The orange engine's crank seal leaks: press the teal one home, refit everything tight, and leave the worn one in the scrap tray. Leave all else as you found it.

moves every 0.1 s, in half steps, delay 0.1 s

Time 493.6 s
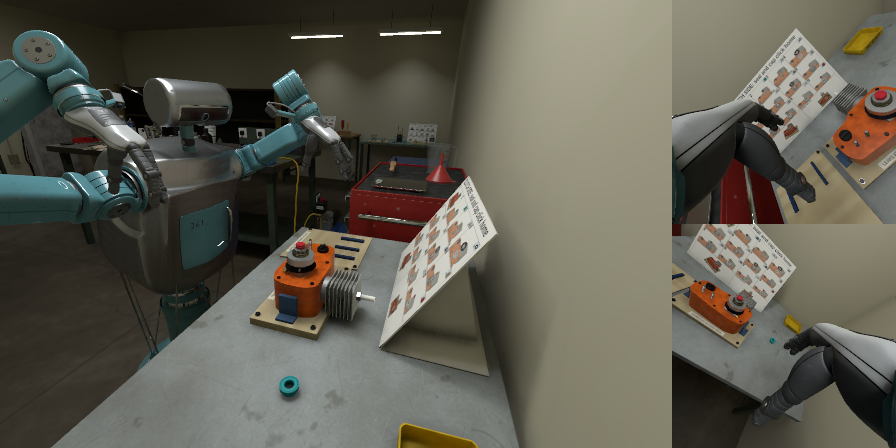C522 R417542371500600500592500460096t515488623i521606624m504606625e349541348 L495546438500600500408500540096t515512623i521394624m504394625e478523516

hold
Lm500502500
Li498500500m500519499
Li496500500m500544485
Li495500500m501556462
Lm502543456
Li498500500m502519467
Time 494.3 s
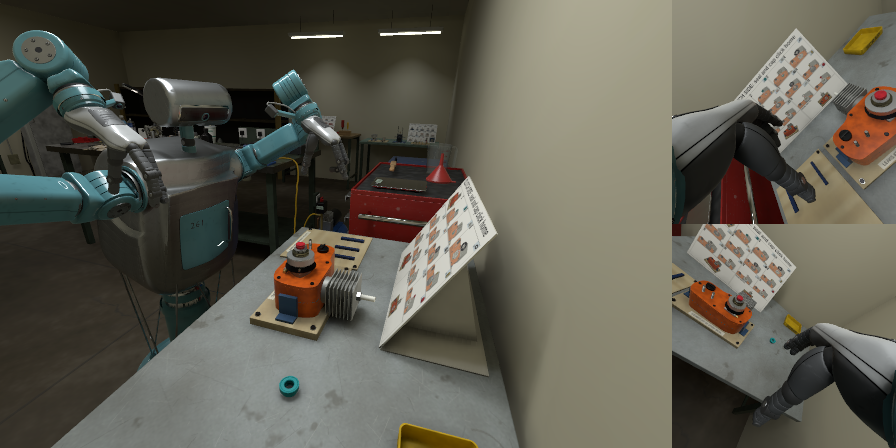C522 R417542370500600500592500460096t515488623i521606624m504606625e349541348 L495546438500600500408500540077t515512623i517395624m505446601e478523516

Lm501505486
Lm500502493
Lm500500495
Rm500498500
Ri498500500m500481499
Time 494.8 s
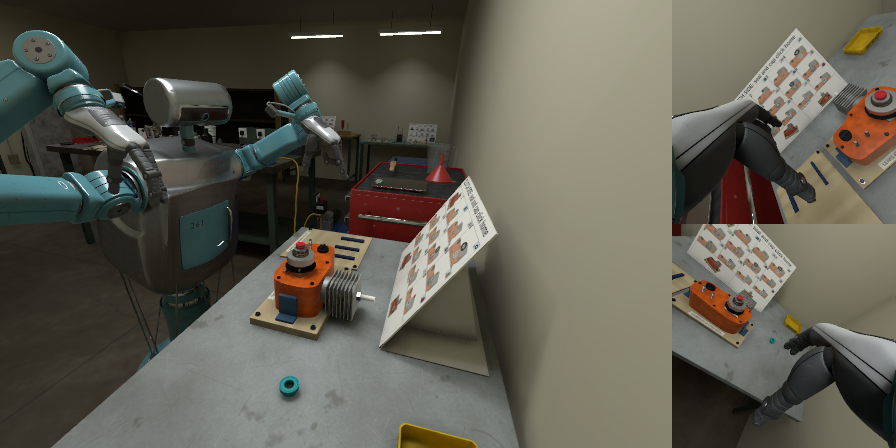C522 R417542371500600500592500460096t515488623i521606624m504606625e349541348 L495546438500600500408500540072t515512623i516395624m506457575e478523516

Ri496500500m500456485
Ri495500500m501444462
Rm502457456
Ri498500500m502481467
Rm501495486
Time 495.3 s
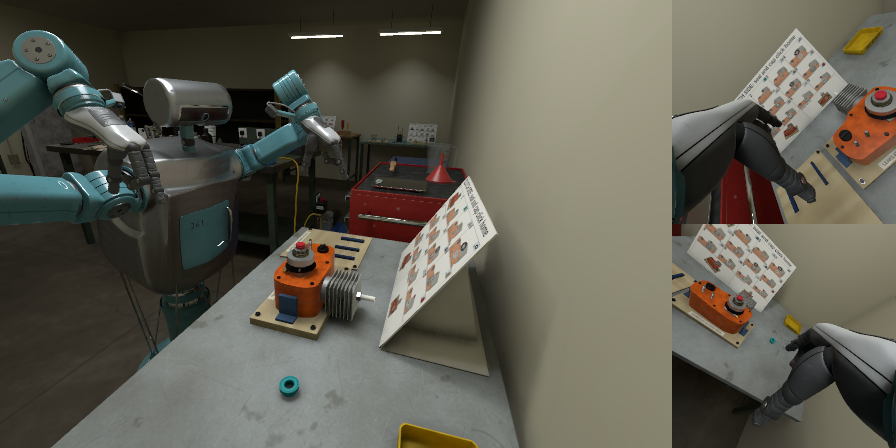C522 R417542371500600500592500460072t515488623i516604624m505546586e349541348 L495546438500600500408500540072t515512623i516395624m506456574e478523516

Rm501498493
Rm500500495
R498494500 L498494500e501502494
R496480502e512492497 L496478500e503508490
R496464502500500498500e522484496 L496462502500500498500e500504484
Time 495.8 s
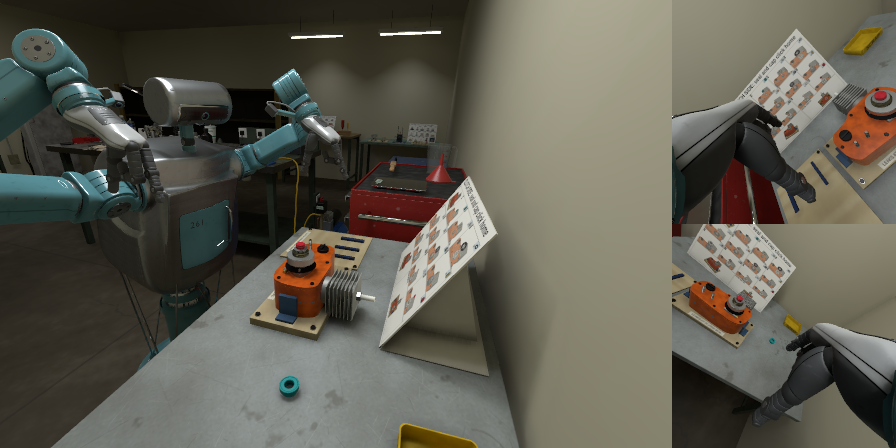C522 R417541371500600500592500460072t515488623i516605624m506544574e349541348 L495544438500600500408500540072t515512623i516395624m506456574e478523516

R498452500e526474497 L498450502e496496480
R498452500e520466500 L498452500e492486483
R498456500e512464501 L498456500e490480487
R500456500e510464503 L500456500e488478487
R502462500e508468503 L502464500e491478491
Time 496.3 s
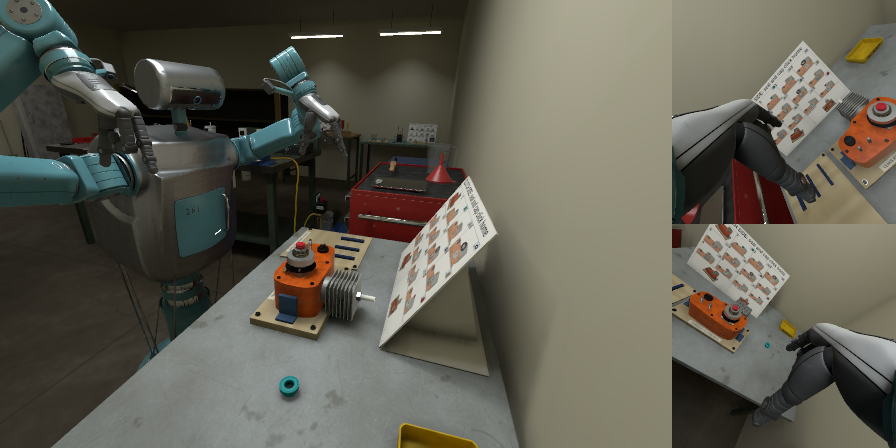C522 R416529371501600500592499460072t515488623i516605624m506544574e354534348 L494532438501600500408501540072t515512623i516395624m506456574e477521512

R502468500e510472503 L502468498e491482489
R502468500e510476501 L502468500e493484489
R502468498e512474503 L502470498e490488487
R504478498500500502500e502476502 L504480498e492496485
Re498486500 L504494498500500502500e496512484
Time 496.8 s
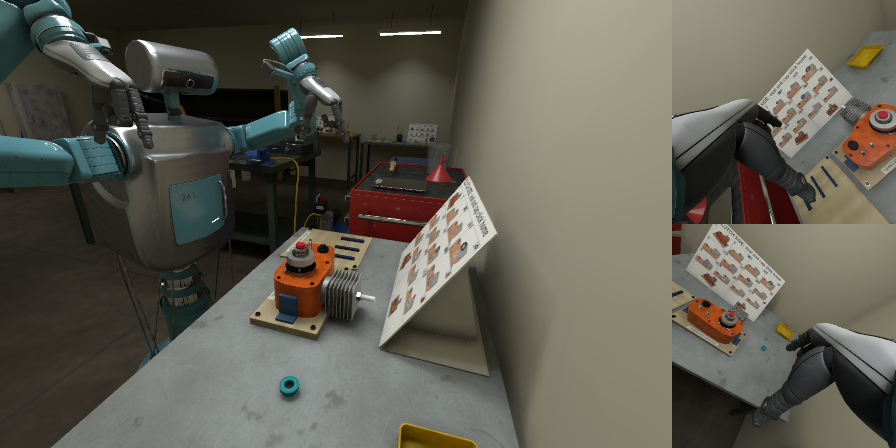C522 R417520371501600500592499460072t515488623i516605624m506544574e357526349 L495523438501600500408501540072t515512623i516395624m506456574e474516508

R502500500
hold
hold
hold
B500499500
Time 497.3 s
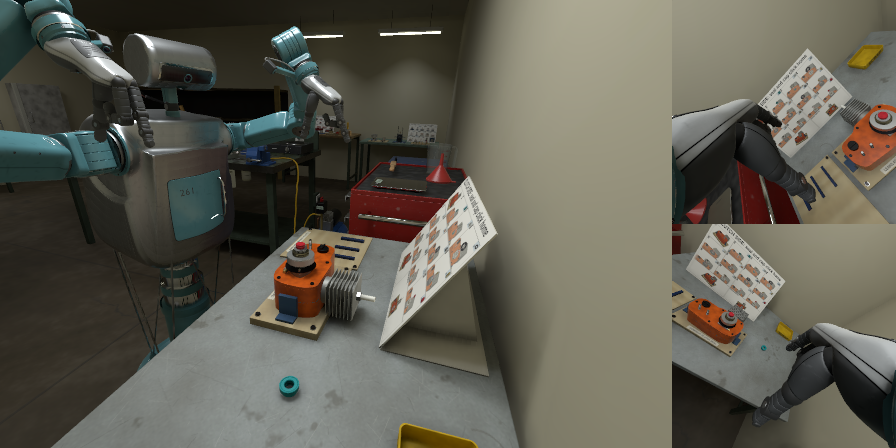C522 R417519371500600500592500460072t515488623i516605624m506544574e357524349 L495523437500600500408500540072t515512623i516395624m506456574e473517506

B502491503
B506478509
B510464514
B512454518
B514447521
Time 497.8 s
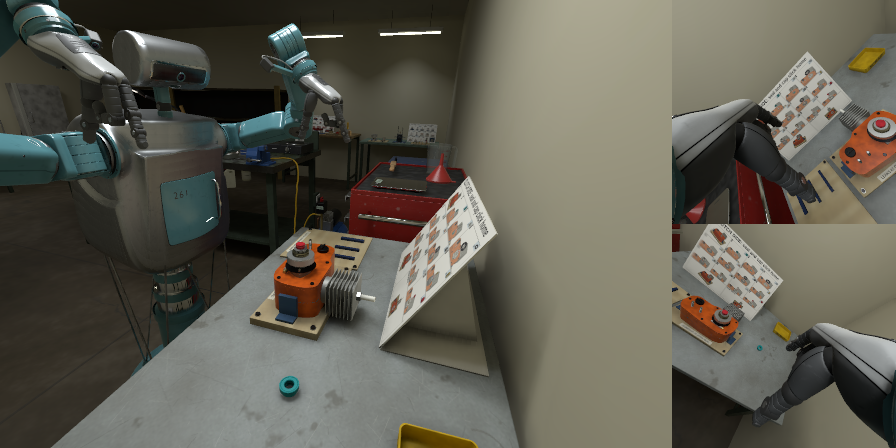C522 R419519361500600500593500463072t515488623i516605624m506544574e359524340 L495523430500600500407500537072t515512623i516395624m506456574e471517500

L500500500 B515445522
B514447521
R502500500 B513453519
B510462515
B507474510
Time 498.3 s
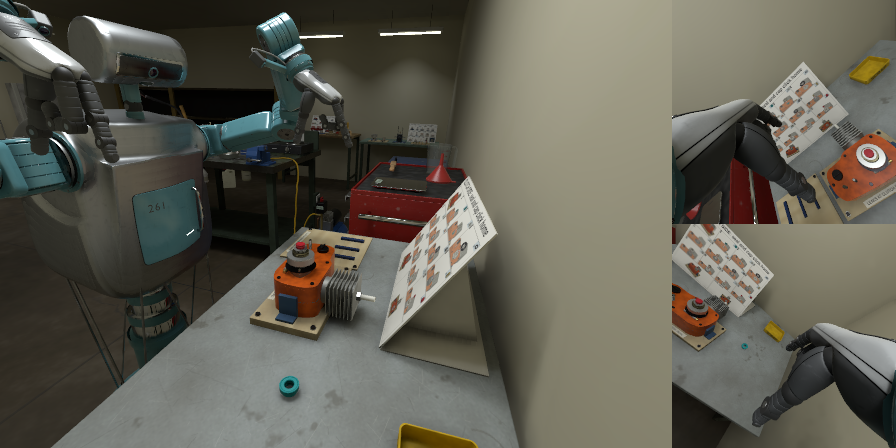C522 R425519336500600500596500471072t515488623i516605624m506544574e367524310 L495523411500600500405500530072t515512623i516395624m506456574e466517479

B503489504
hold
hold
hold
hold
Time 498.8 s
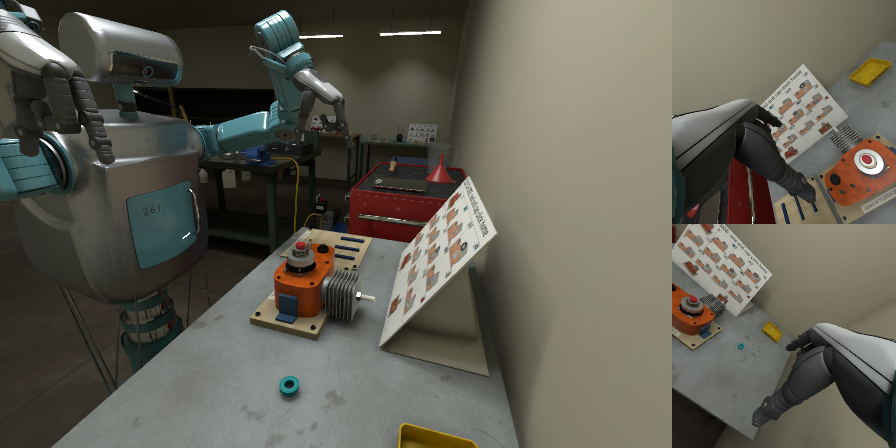C522 R426519333500600500596500472072t515488623i516605624m506544574e369524303 L495523409500600500404500529072t515512623i516395624m506456574e465517474

hold
hold
R510514503t500502500i499499500e492502501 L495516493t500498500i500501500e501502506
R521532504t500504501i499496501e486502500 L490536483t500493502i499506502e503504510
R528546503t500518504i500482504m500500498 L485554474t500491501i499511501e505512506
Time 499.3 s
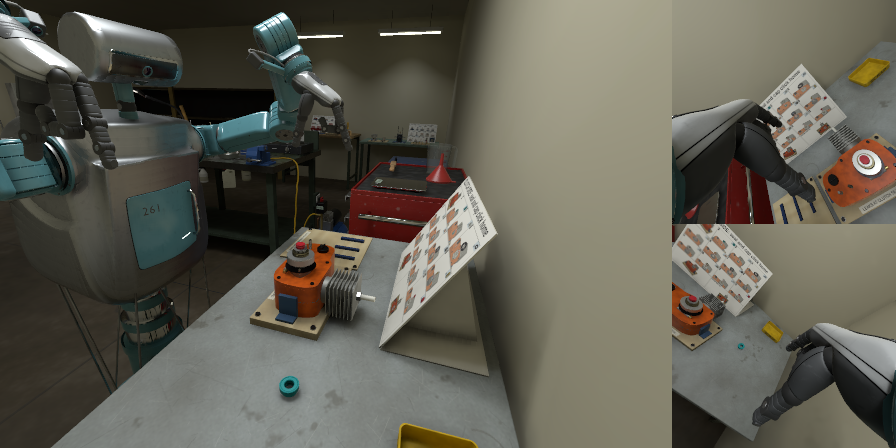C522 R428521333500600500596500472070t515489623i515604624m506544574e368524303 L494525407500600500404500529070t515511623i516396624m506456574e465517474

R535550504t500508501i500492501m500499500 L482566468t500490501i500511501e503510508
R537552506i500495500m500500501 L477580460t500489499i500512496e502506502
R535552506t500501499i500499499 L473588459t500490495i500511490e500502502
R535556506500502500500t500504498 L475592461t500489488i501513483e501516490
R535554506t500504499i500494496 L480584462t500488484i501511486
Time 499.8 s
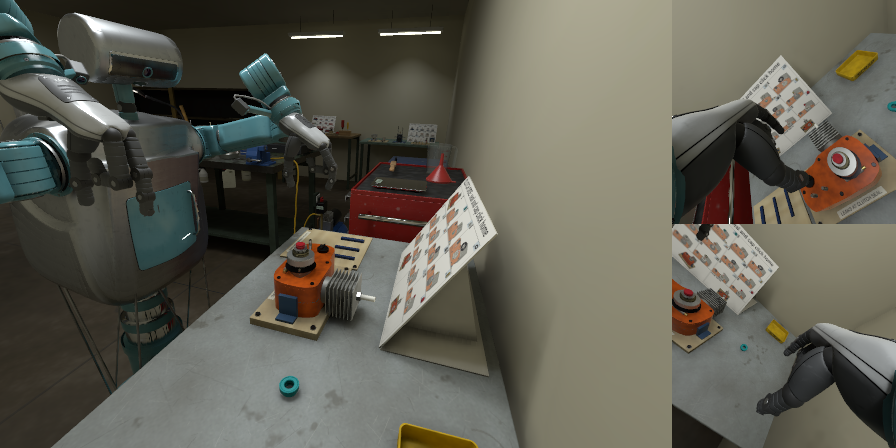C522 R437535334500600500596500472054t515500625i515593626m506544574e367529303 L489545398500600500404500529044t515494622i515416619m506456574e466519475

R535554506t500506496i500491489 L481576470t500490487i501510492
R537552506t500506493i500490485 L488564479t501489492i501508498
R535552506t500510485i500495491 L492558487t501491497i500504500
R533550506t500510486i500497493 L495554493t500498499i500504499
R527540503t500504491i501496495 L498544496500502500500t500495498i501509497m500500498
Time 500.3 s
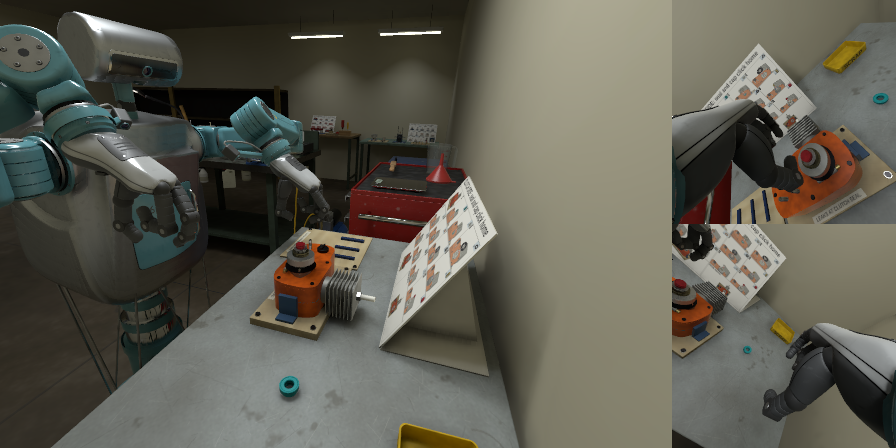C522 R446549336500600500596500471035t516512614i515581612m506544575e370533303 L485564391500600500404500529021t517478607i517429608m506456574e466528471

R520528502t501504495 L500532500t500499500i500501500m500500501
R510514503t500505499i500495500m500500498 L500520500m500500501
R502504502t500502499i500499500m500499500 L500510500
hold
Rm500500501
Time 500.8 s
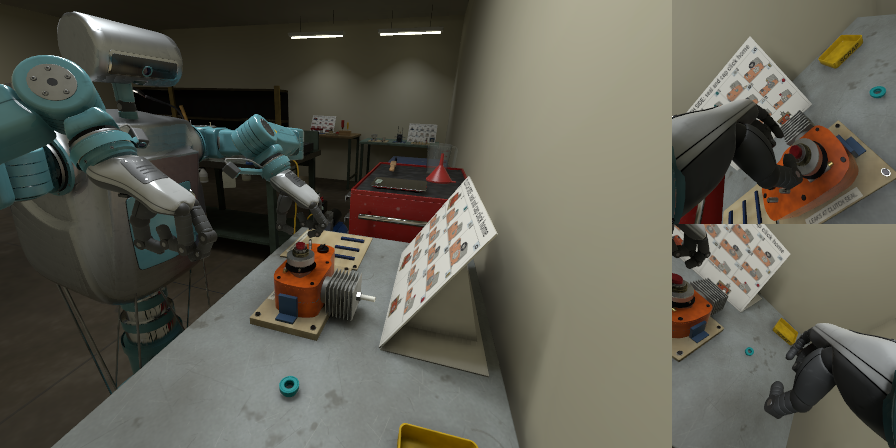C522 R450555336500600500596500471026t516518607i516575608m506543574e372535303 L485570391500600500404500529019t516477607i517430608m506456574e467533471

R500500500
hold
L500502500t500499500
L500510500
L500518502
L500522502
L498524502
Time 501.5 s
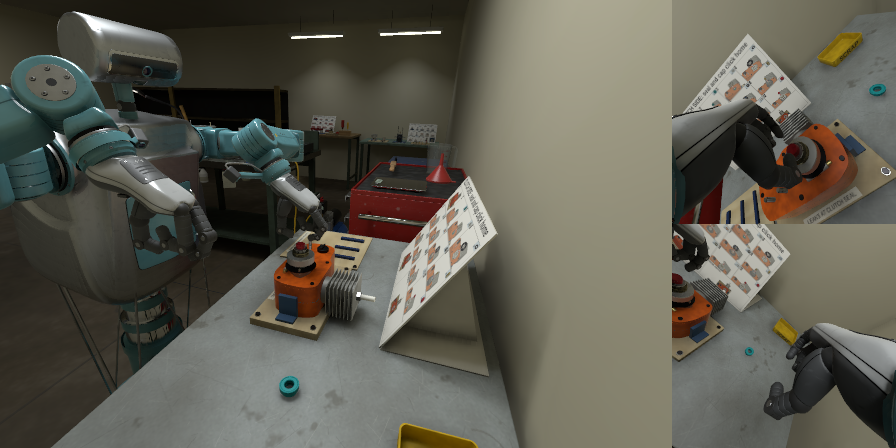C522 R450555336500600500596500471027t516517607i516576608m506544575e372535303 L485573391500600500404500530018t516476607i517430608m506456574e467534471

L498520502
L500516502
hold
hold
hold
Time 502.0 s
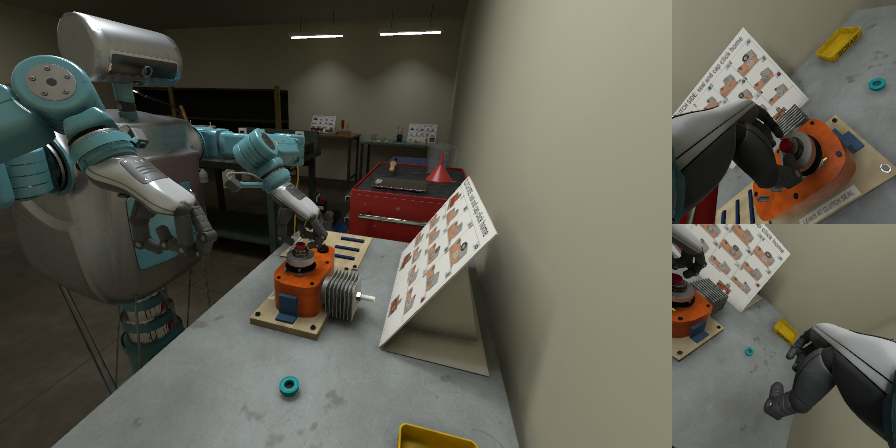C522 R450555336500600500596500471027t516517607i516576608m506544575e372535303 L485577392500600500404500530018t516476607i517430608m506456574e467537472

L500500500t501495500i501505500
hold
Li501505500
Li500505500
Li500505500
Lt500498500i500505500
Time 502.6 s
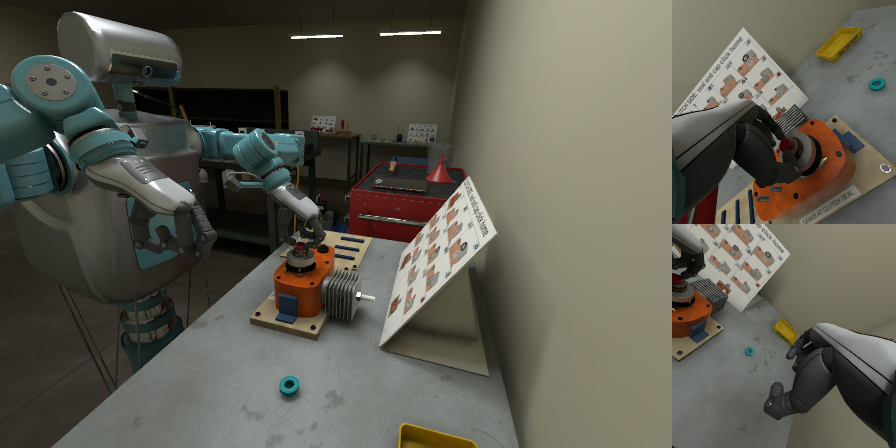C522 R450555336500600500596500471027t516517607i516576608m506544575e372535303 L485577392500600500404500529010t517471607i518436608m506456574e467537472

Lt500497500i500501500
Lt500496499i500500499
Lt500498498i501505497m500500499
Lt501490494i502513493m500500497
Lt502483491i504519489
Lt502481490i504520488m500500497
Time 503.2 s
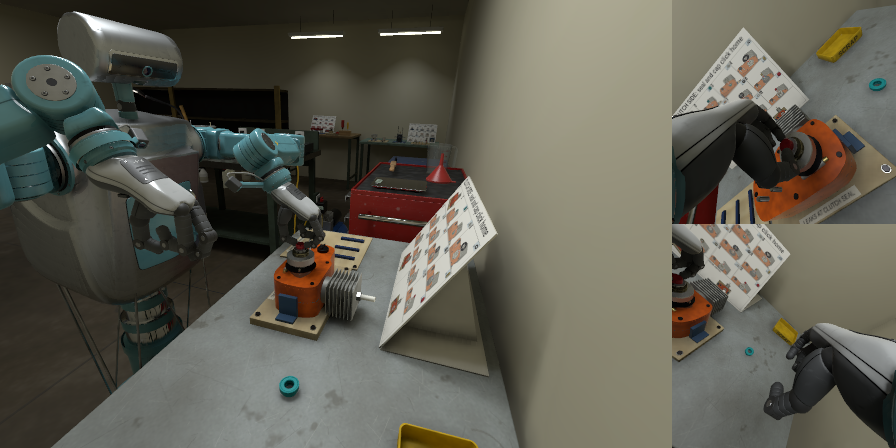C522 R450555336500600500596500471027t516517607i516576608m506544575e372535303 L485577392500600500404500529007t517469606i518439607m506456573e467537472

Lt502480489i504520488m500500497
Li504521487m500500497
Li504521487m500500497
Lm500500497
hold
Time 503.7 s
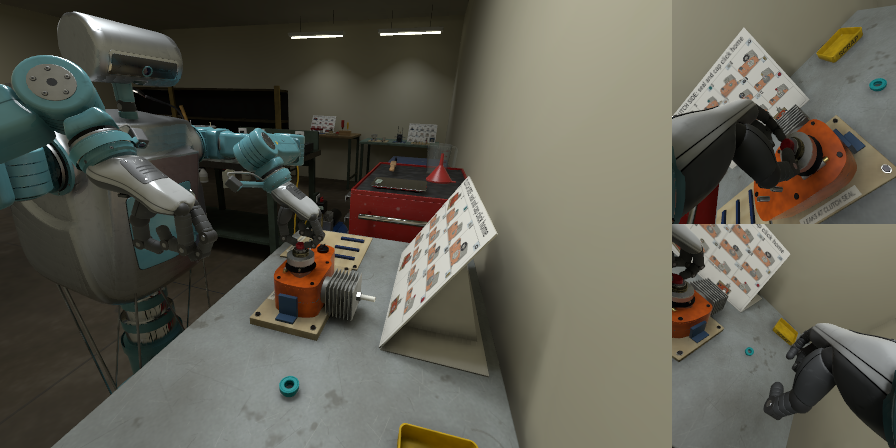C522 R450555336500600500596500471027t516517607i516576608m506544575e372535303 L485577392500600500404500529006t518468607i518439608m506456568e467537472

L498500498m500500497
L498496498
L498492500t503480488m500500497e500488500
L498490500
L498486500
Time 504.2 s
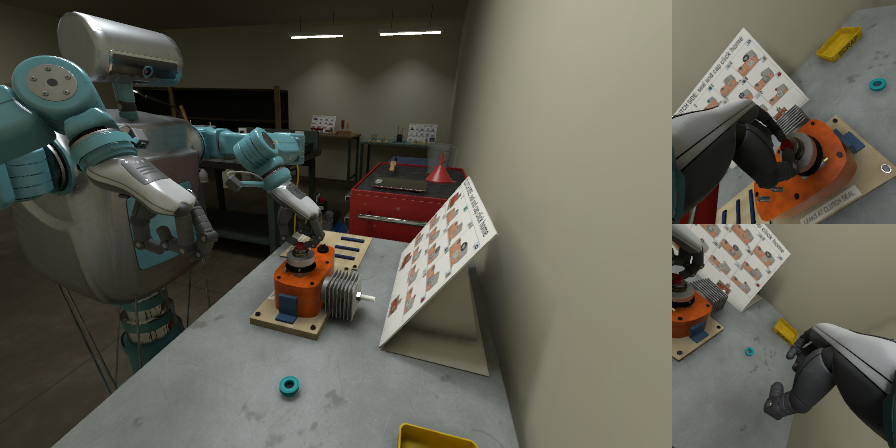C522 R450555336500600500596500471027t516517607i516576608m506544575e372535303 L485577392500600500404499529006t518468607i518439609m506456564e467536472

L498482498m500499499
L498482498
L500492500
L502494500
L502494502
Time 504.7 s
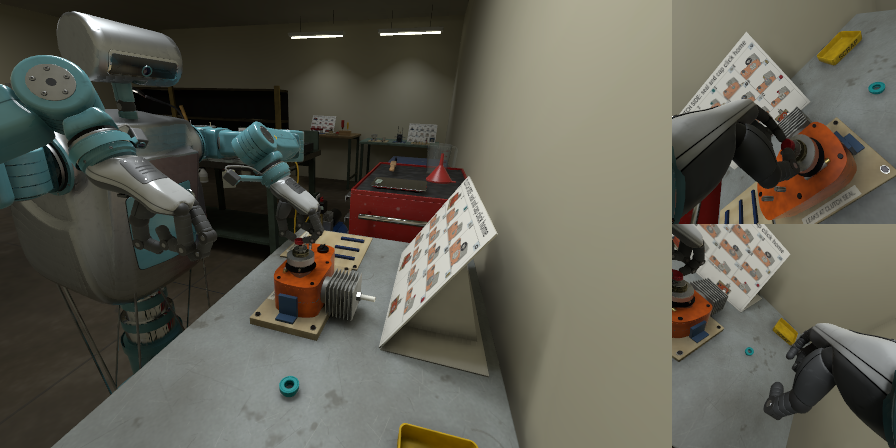C522 R450555336500600500596500471027t516517607i516576608m506544575e372535303 L485574392500600500404500530006t518468607i518440609m506455563e467534472

L500494500
L500494500
L500496500
hold
L500498500
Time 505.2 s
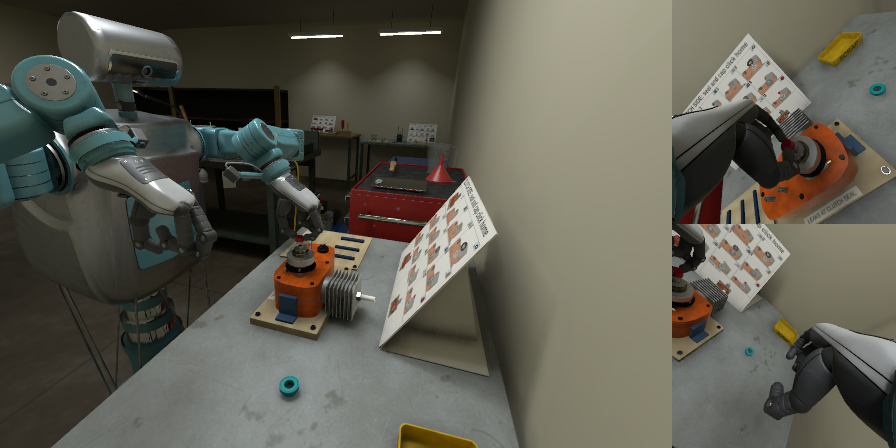C522 R450555336500600500596500471027t516517607i516576608m506544575e372535303 L485572392500600500404500530006t518469607i518439609m506455563e467533472

hold
hold
hold
L500480502t501483490i503518489
L501462506t501485491i503515490
L507460523t500487492i502514491
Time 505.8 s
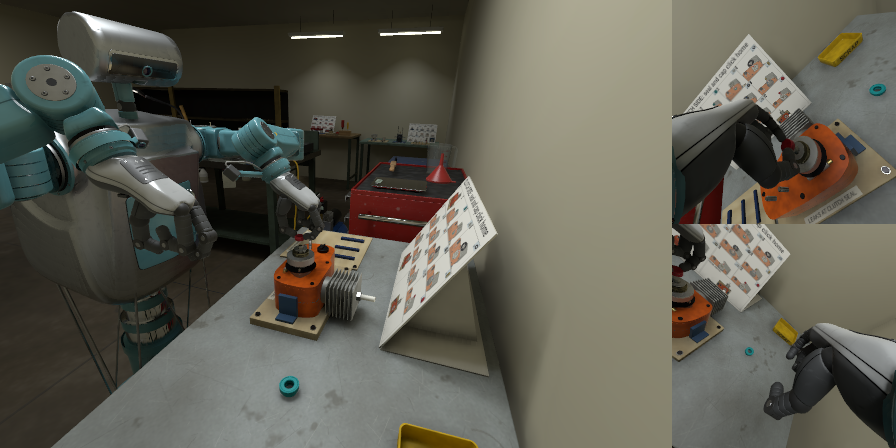C522 R450555336500600500596500471027t516517607i516576608m506544575e372535303 L485571392500600500404500530007t518469607i519439609m506455563e467532472

L515474547t501489493i501513492
L522498572t502490494i502512493
L528520587i502511494e514512589
L529530593t501491495
L529530595i501510494
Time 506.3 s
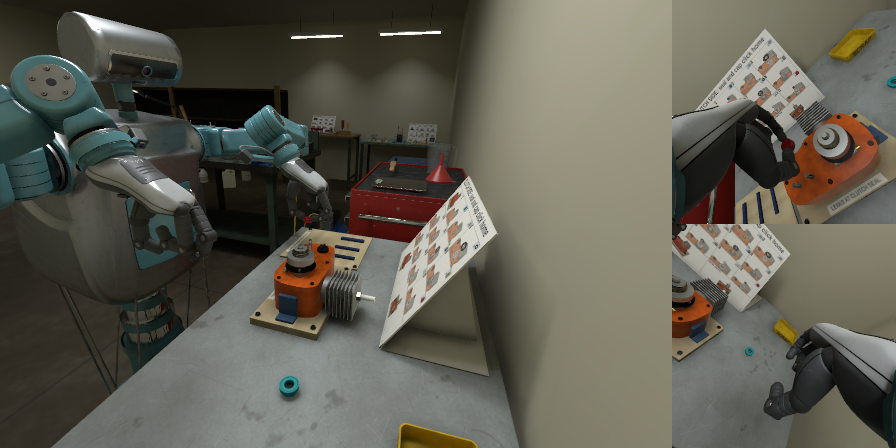C522 R450555336500600500596500471027t516517607i516576608m506544575e372535303 L489567406500600500404500530007t518469607i519439609m506455563e470532486

L529530597
L529532597t500492495
L529532597e481516595
L529532595e474512593
L529536595e468516590
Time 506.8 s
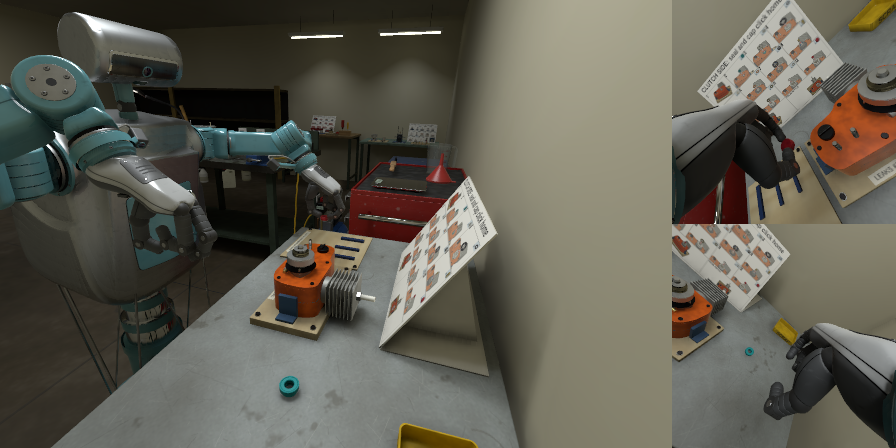C522 R450555336500600500596500471027t516517607i516576608m506544575e372535303 L497575432500600500404500530007t518469607i518439609m506455563e468538512

L528540591e463518585
L525548578
L519558560
L513570541
L509576525
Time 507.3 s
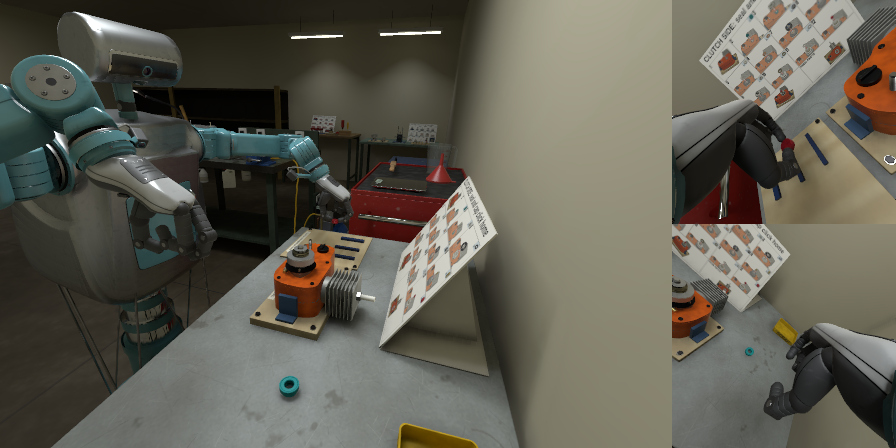C522 R450554336500600500596500471027t516517607i516576608m506544575e372535303 L504587454500600500405500530007t518469607i518439609m506455563e459543531

L503578512
L500574502
L500564498e498522496
L500552500e500516496
L500534500
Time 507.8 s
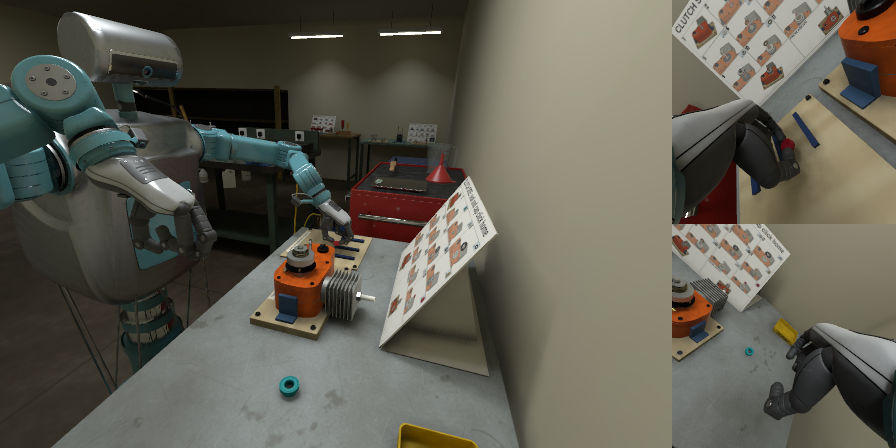C522 R450555336500600500596500471027t516517607i516576608m506544575e372535303 L505607457499600500404499530007t518469607i518439609m506455563e457551533

L500520500t500494497i502507496
L500508500t500498499i501503499
Lt500501500i500499500
Lt500502500i499499500
Lt500503500i499498500
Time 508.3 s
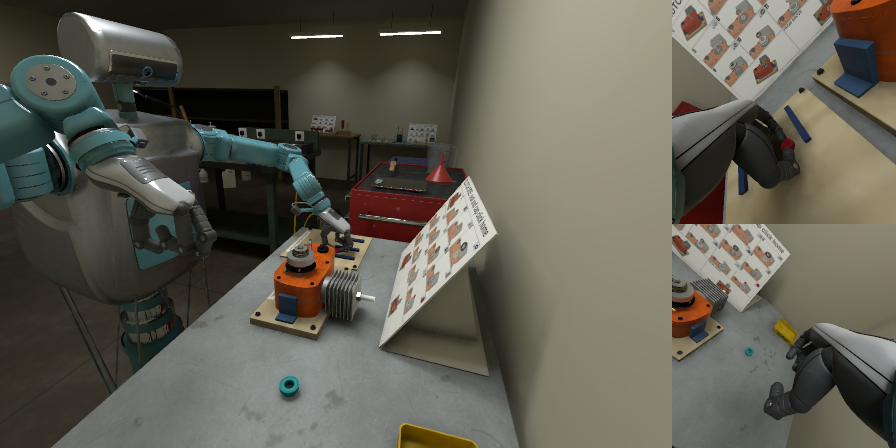C522 R450554336500600500596500471027t516517607i516576608m506544575e372535303 L505612457500600500404500530007t518469607i518439609m506455563e457553533

Lt500503501i499498500
Lt499505500i499493499m500500502
Lt499506499i499492499m500501506
Lt499504499i499494499m500502507
Lm500501507
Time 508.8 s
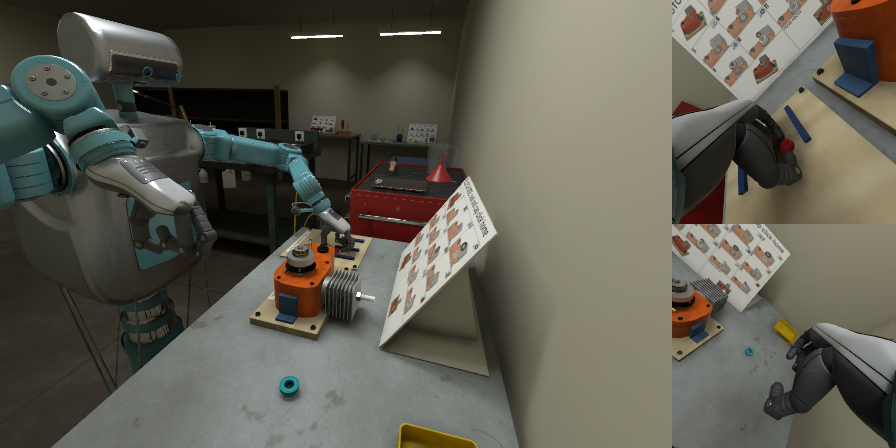C522 R450555336500600500596500471027t516517607i516576608m506544575e372535303 L505612457500600500404500530016t518475607i517432608m506455565e457553533

Lm500500506
hold
hold
L500482500t500501500i500499500m500500501
L500460500t499503500i500497500
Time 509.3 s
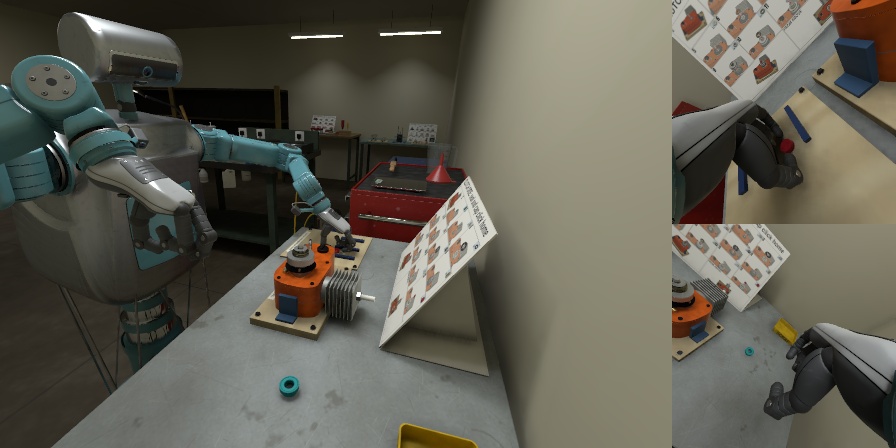C522 R450555336500600500596500471027t516517607i516576608m506544575e372535303 L505612457500600500404500530019t517477606i517429608m506456574e457553533

L500440500
L500428498
L497422494t499504500i499496500
L496418486t500502500i500498500e509464495
L490420469500500500500t499506502i499495501e518464478
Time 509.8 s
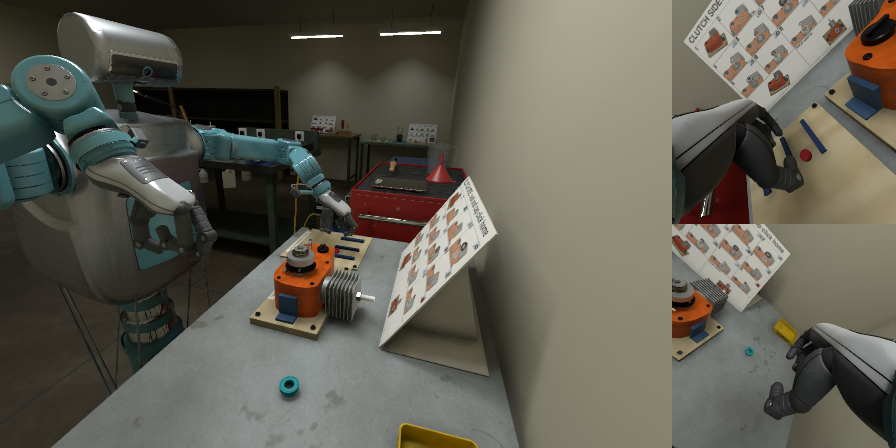C522 R450555336500600500596500471027t516517607i516576608m506544575e372535303 L505596457500600500404500529024t516480606i517426608m506457574e457547534

L484428449t500503501i500497500e526470461
L480444430t499506506i499494506e534476442
L476456416t500502501i500498501
L474464408t499506508i499496507
L469466405t500503504i500497504
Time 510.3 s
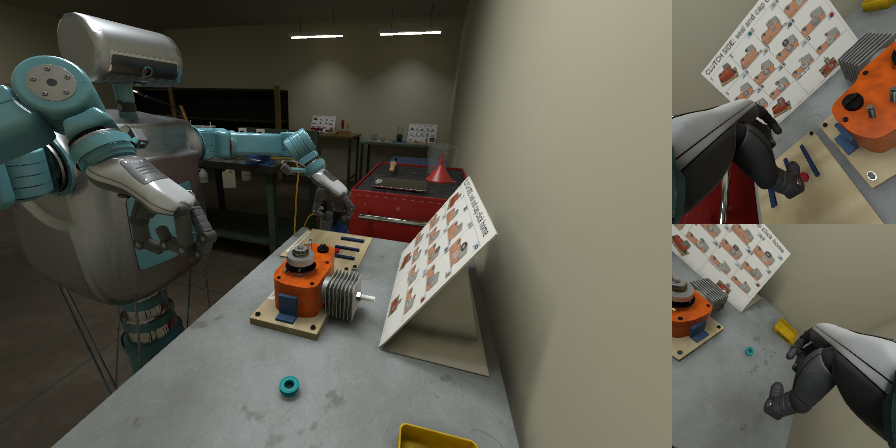C522 R450555336500600500596500471027t516517607i516576608m506544575e372536303 L500579442500600500404500529034t515487611i516419612m506457574e464539521

L469468405t500506509i500493510
L471470405t500503505i500498503e516478410
L471472405t500504506i500494508e510474406
L471470407t500501503i500499502
L474470408t499506505i500496505
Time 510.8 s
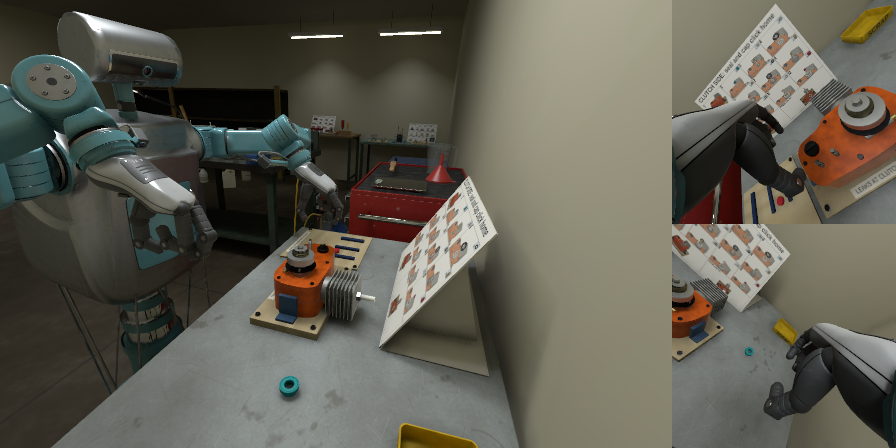C522 R450554336500600500596500471027t516517607i516576608m506544575e372535303 L492570416500600500404500529044t515493620i515413620m506457574e470534496

L474472414t500502503i500500502
L476476426t501506502i500494502
L481482440t502501501i500499501
L487486457t500505500i500496500
L493490473
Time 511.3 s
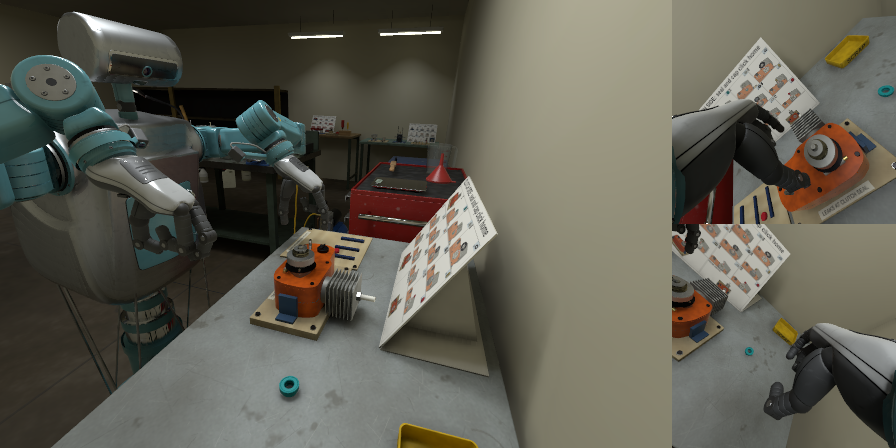C522 R450555336500600500596500471027t516517607i516576608m506544575e372535303 L486564395500600500404500529053t516499625i515406625m506457574e467529474

L496494486
L497498492
Li500499500
hold
hold
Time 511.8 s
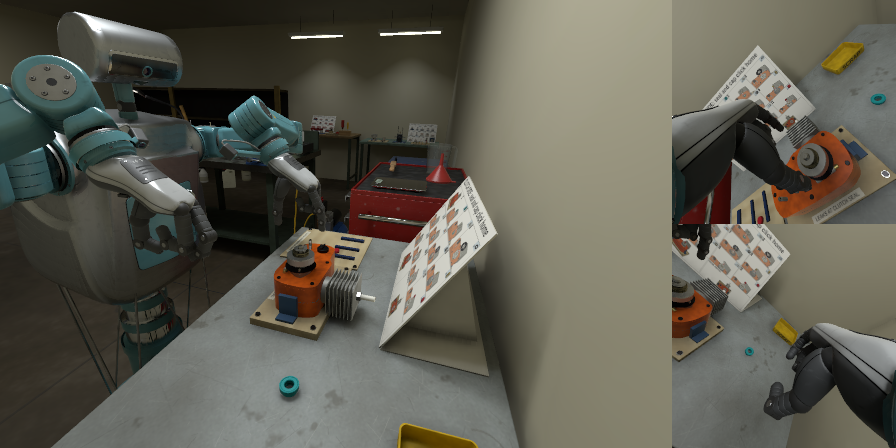C522 R450555336500600500596500471027t516517607i516576608m506544575e372535303 L485562391500600500404500529057t515502624i515404625m506457574e466529470

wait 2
Lt500501500i501499500m500500504
Lt500504500i504495500m499495522
Lt500508499i506493499m498473543
Lt500508499i507493500m500448546
Lt500506499i505495499m500444529
Lm502462509
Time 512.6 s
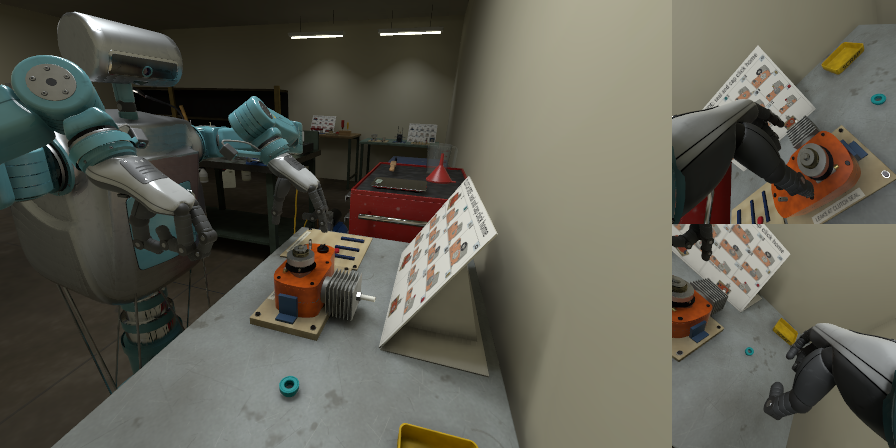C522 R450555336500600500596500471027t516517607i516576608m506544575e372535303 L485562391500600500404500529079t515509624i521397625m504434617e466529470

Lm501481500
Li501499500m501493499
L500502500t500498500i501507501m501502499
L500516500t500492501i500509501m500510499e500500504
L500534500t500487501i500510501m500512500
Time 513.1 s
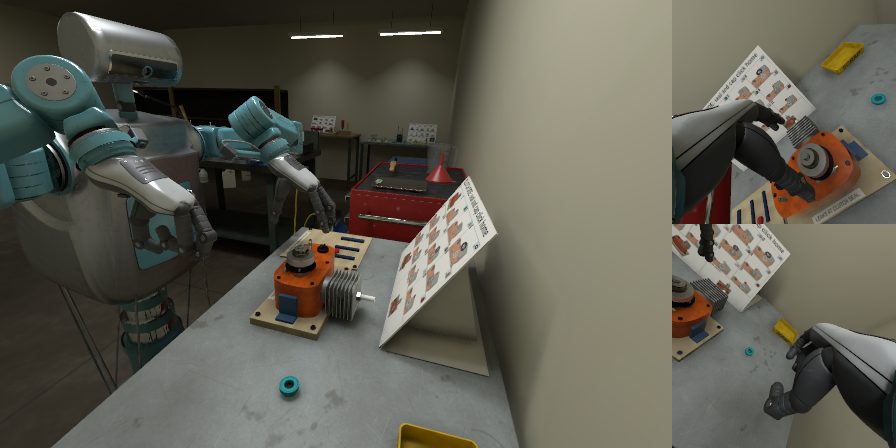C522 R450555336500600500596500471027t516517607i516576608m506544575e372535303 L485562391500600500404500529096t515511623i524395625m506395625e466529470

L500548500t500492501i500505500m500511500
L500554500t500494500i500505500m500506500
L500554500t500496500i500505500m500504500
L500550500t500496500i500501500m500501500
L500540500t500492500i500503500m500504500
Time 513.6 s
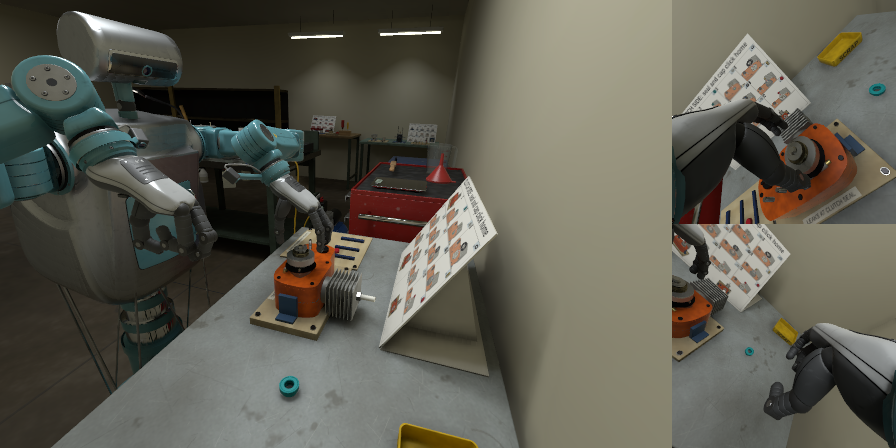C522 R450555336500600500596500471027t516517607i516576608m506544575e372535303 L485574391500600500404500529076t515499624i524408625m506409625e467534471

L500528500t500499500i500501500m500501500
L500512500m500499500
Lm500498500
hold
Lt500495500i500505500m500505500
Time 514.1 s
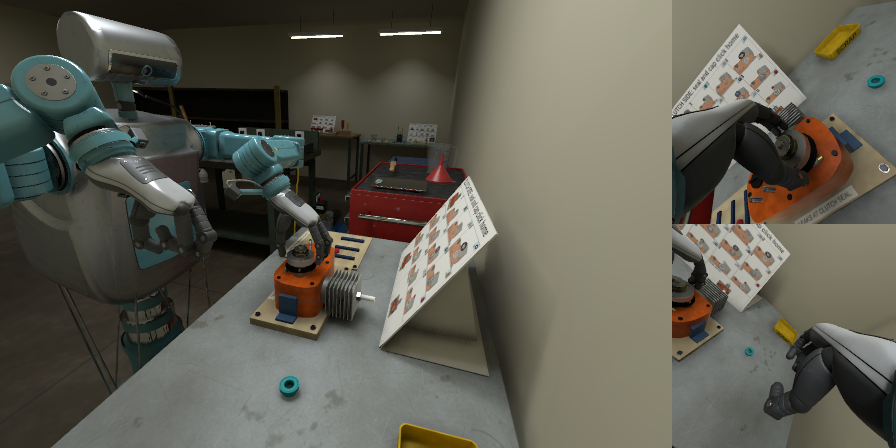C522 R450555336500600500596500471027t516517607i516576608m506544575e372535303 L485580391500600500404500529072t515496624i524410625m506410625e467538472

hold
Lt500495500i500505500m500505500
Lt500495500i500505500m500505500
Lt500496500i500505500m500505500
Lt500496500i500505500m500505500
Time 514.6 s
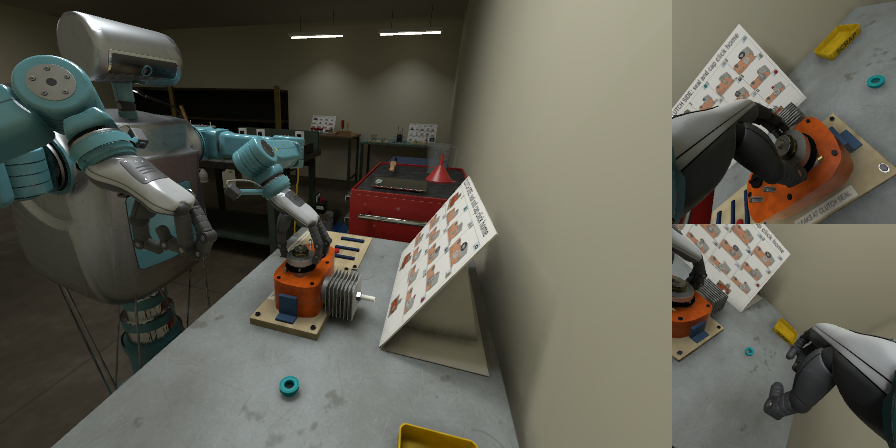C522 R450555336500600500596500471027t516517607i516576608m506544575e372535303 L485580391500600500404500529059t515490624i524416625m506416625e467538472

Lt500501500i500505500m500505500
Lt500498500i500501500m500501500
Lt500493500i500502500m500502500
Lt500491500m500501500
L500502500i500503500m500502500
hold
Lm500503499
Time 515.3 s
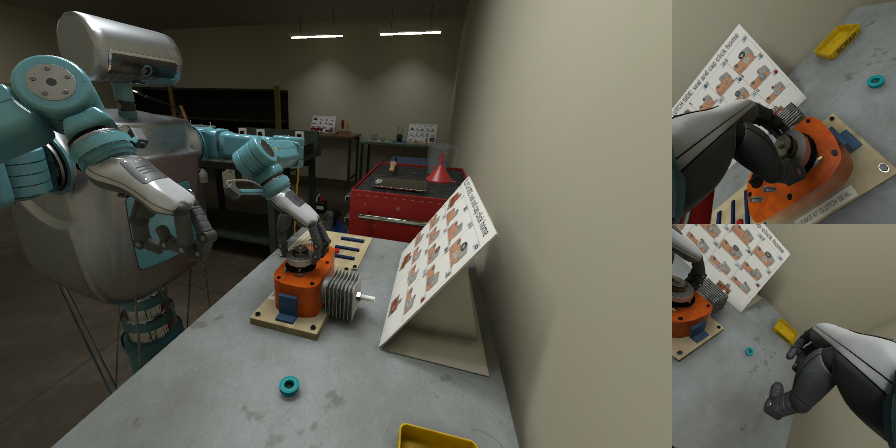C522 R450555336500600500596500471027t516517607i516576608m506544575e372535303 L485580391500600500404500529055t515489625i524419626m506419625e467538472

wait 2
L500494500
L500488500
L500484498
L500484500
L500484500
